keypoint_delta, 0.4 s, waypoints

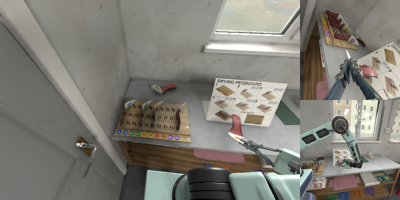R 474 602 244, -58 38 72, 24 -76 60, 3. Base. Head 6 49. Camera 762, 0 75 66, 100 0 0

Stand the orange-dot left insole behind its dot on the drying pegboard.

R500499500502498502500505497 B500527500 E499500
